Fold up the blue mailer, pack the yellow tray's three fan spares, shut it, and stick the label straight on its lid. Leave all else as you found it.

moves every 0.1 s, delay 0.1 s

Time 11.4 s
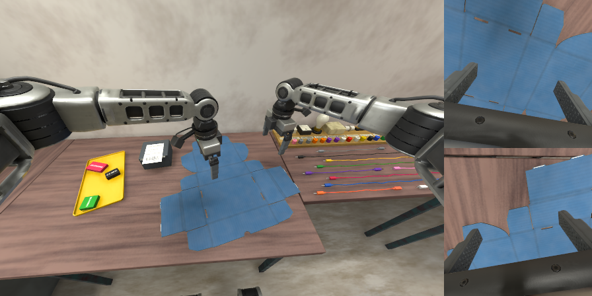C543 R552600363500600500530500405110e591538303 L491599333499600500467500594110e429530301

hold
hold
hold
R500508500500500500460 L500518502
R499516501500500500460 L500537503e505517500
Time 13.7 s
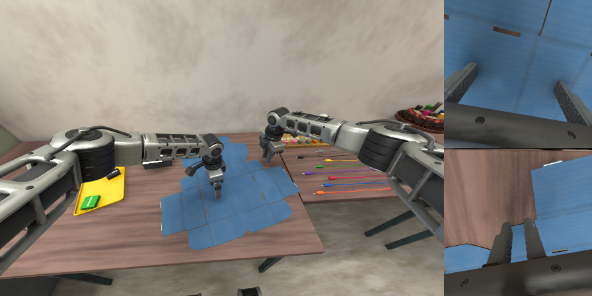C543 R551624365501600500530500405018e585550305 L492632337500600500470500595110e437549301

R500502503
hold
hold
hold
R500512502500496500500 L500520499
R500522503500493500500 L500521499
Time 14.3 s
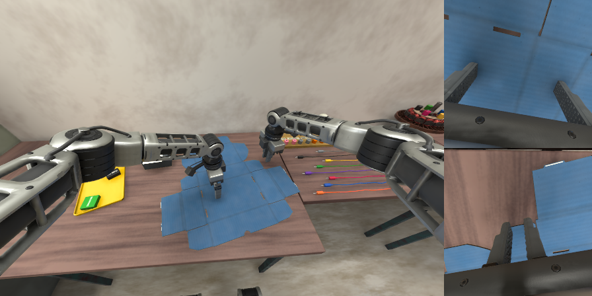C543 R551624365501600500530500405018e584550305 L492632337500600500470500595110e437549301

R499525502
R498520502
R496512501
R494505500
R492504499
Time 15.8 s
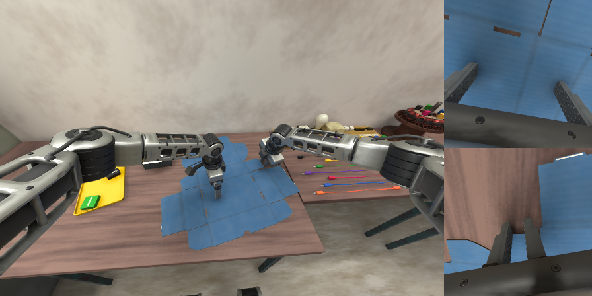C543 R549630365494596527528528408018e595553298 L492632337499600500470500595110e437549301

R486486498
R481484496497499502500
R476486495496497501500
R468491493493496500500
R462496490490495499500
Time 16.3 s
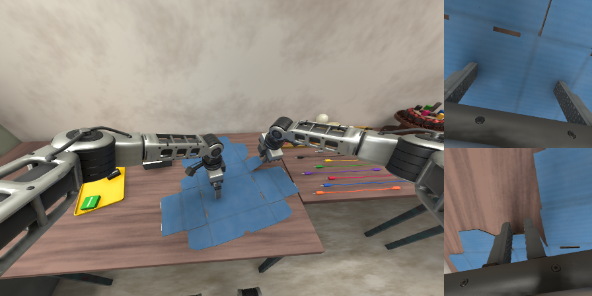C543 R545622364495597526525526407018e595550300 L492632337499600500470500595110e437549301

R458503488488496499500 L500521499
R461512489487498498500
R470509493489500497500 L499521499500500500500
R473512493490500498500 L499521499
R478519495493500498500
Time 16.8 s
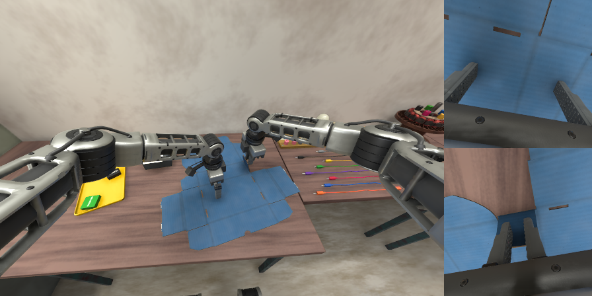C543 R528621358499600507530507405018e580550307 L492632337500600500469500595110e437549301

R484522497496500499500
R491521499
R495518500
R497511501e497501500
hold
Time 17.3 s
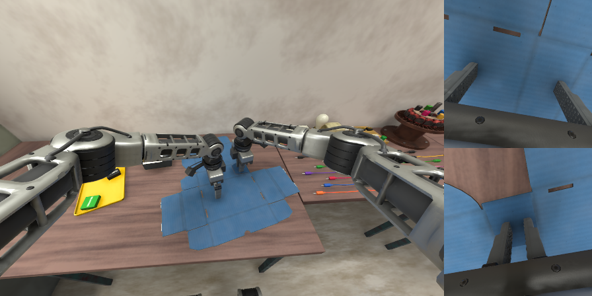C543 R520630356501600500531500405018e569555308 L492632337500600500469500595110e437549301

hold
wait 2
R500502502
R504491503
R508477504500500501482
R511464504
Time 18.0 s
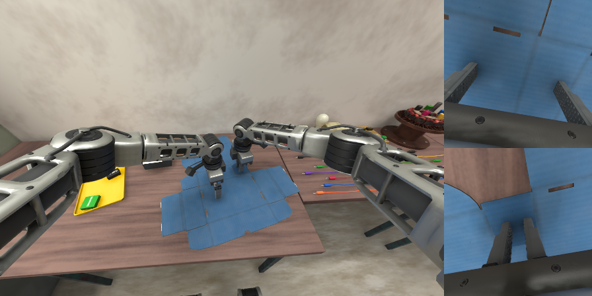C543 R521627356501600500531500405018e572552308 L492632337500600500469500595110e437549301

R509461499
R508472480
R509488461e534491490
R510499451
R509503449
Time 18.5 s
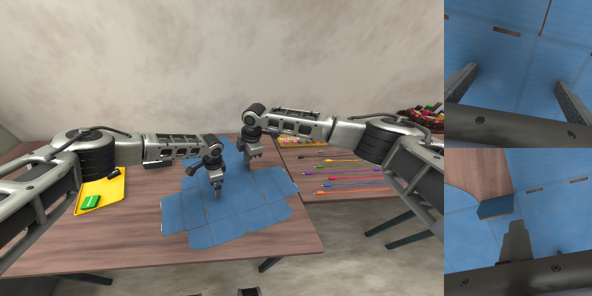C543 R526613347500600501531501405000e584546306 L492632337500600500469500595110e437549301

R509505447
R509505447
R508507447
R506508448
R502511448e510506490
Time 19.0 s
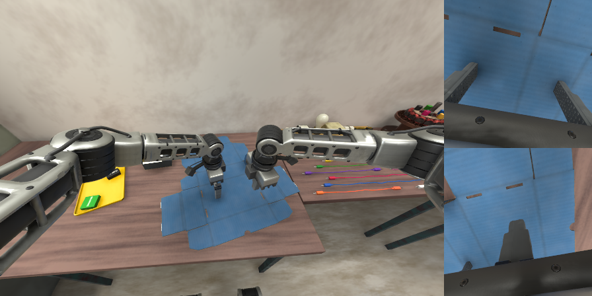C543 R530613319500600501531501405000e599548298 L492632337500600500469500595110e437549301

R498515449e503509494
R495518450
R494517455
R496511473
R498505492
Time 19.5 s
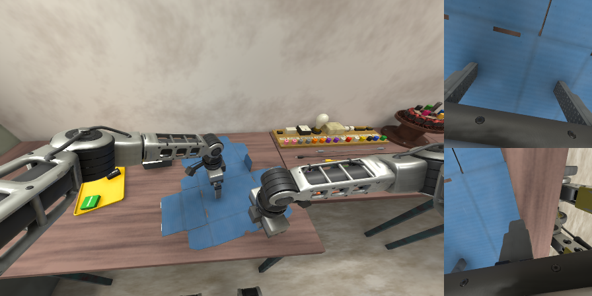C543 R529620291500600501530501405000e600554294 L492632337500600500469500595110e437549301

hold
hold
hold
hold
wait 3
R501518502499503500500
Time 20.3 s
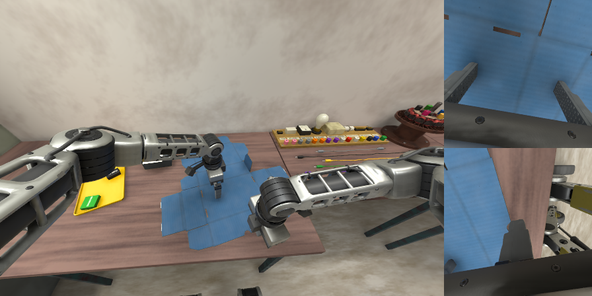C543 R529621288500600501531501405000e600555294 L492632337500600500469500595110e437549301

R501532501499506500500
R501531501
R500522503500502500500
R498512506
R498504509
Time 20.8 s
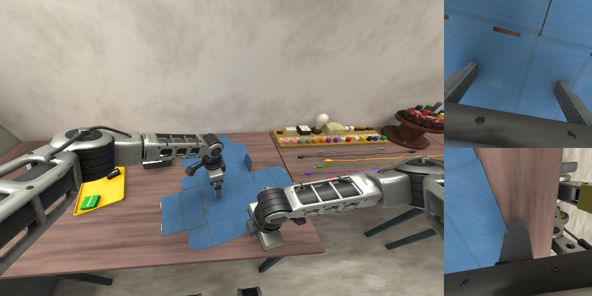C543 R529633289500600500525500403000e599560292 L492632337500600500469500595110e437549301

R497504512
R496504515
R496503514
R497501511501500502500
R498500510499500508500
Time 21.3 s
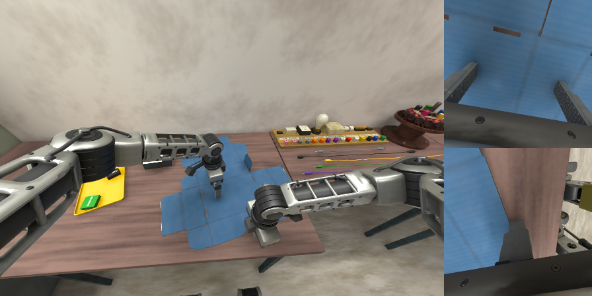C543 R528633290501600499525499403000e598560293 L492632337500600500469500595110e437549301

R497498510497500515500
R497497510496501518500
R497496510497500518500
R497494510500494513500
R497492510504489506500
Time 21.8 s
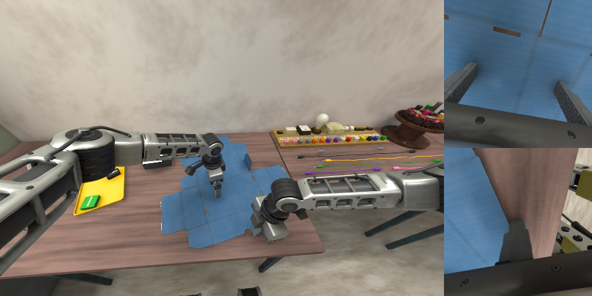C543 R528632291479597491526496404000e608557286 L492632337500600500469500595110e437549301

R496488511504492503500
R495484512
R494481515
R493481520
R491484527e494490511
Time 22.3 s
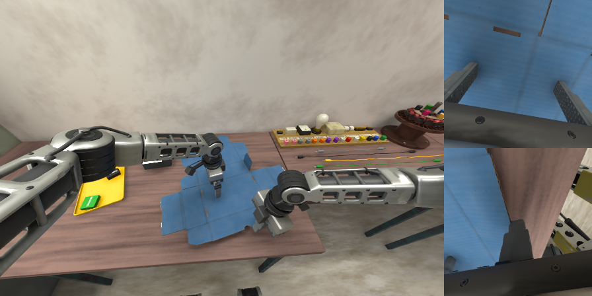C543 R528626293475596490536499407000e609553286 L492632338500600500469500595110e437549301

R491488533
R492493538
R494500541
R498507537
R501508530
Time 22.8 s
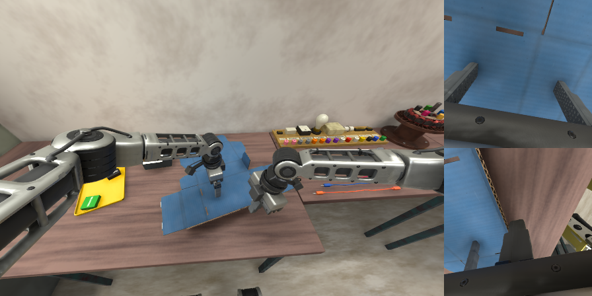C543 R525619306474596491536500407000e606550291 L492632338500600500469500595109e437549301

R501509525
R502510523501500500500
R503508516
hold
hold
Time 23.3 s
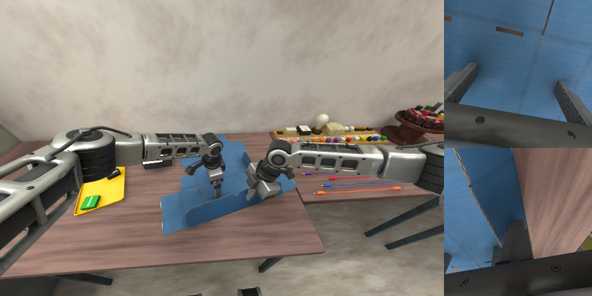C543 R525623317473596491536501407000e603551293 L492632338500600500469500595109e437549300

R504502502
R513503490504502500500
R525505478508504502500
R535507475511504504500
R539508481512503504500
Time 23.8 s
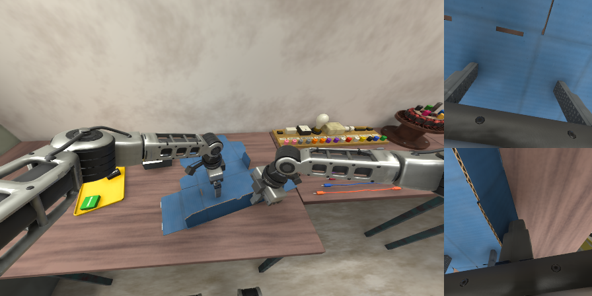C543 R530624312472596498534508406000e609550287 L492632338500600500469500595109e437549300

R543509493513502505500
R545511505514501505500
R542510514512500504500
R533508520509500503500
R519505524505500501500
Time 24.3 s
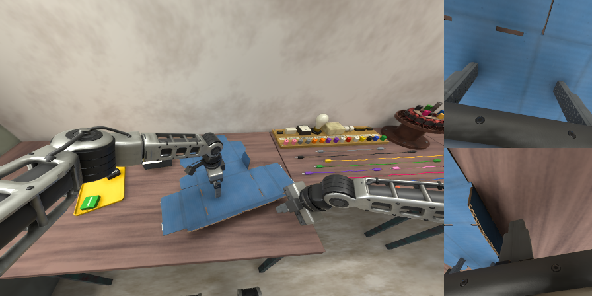C543 R554628311464590523529534411000e626542263 L492632338500600500469500595109e437549300

R506503525502500500500
R497501524
R493501521500501498500
R487498518498502496500e490505521
R481495515496502494500
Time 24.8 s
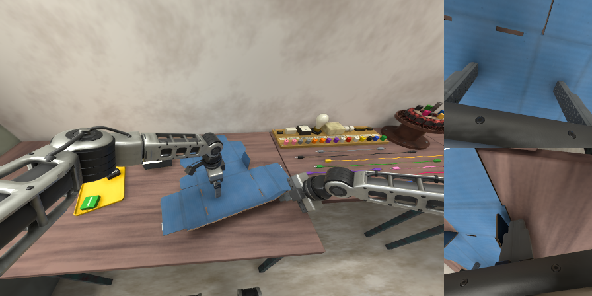C543 R556629321464590526529537412000e624544267 L492632338500600500469500595109e437549300

R475493512493501492500
R470493509491502491500
R468495507490502489500
R469498506489502488500
R474503498488501488500
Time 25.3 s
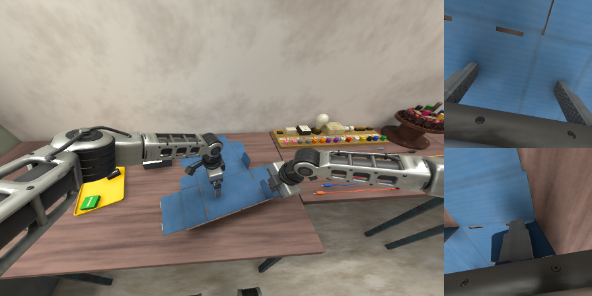C543 R543626326479597516530521407000e613548284 L492632338500600500469500595109e437549300

R479506489488501488500
R485509483492501490500
R490510481496500493500
R496511482499500496500e494503504
R499509485
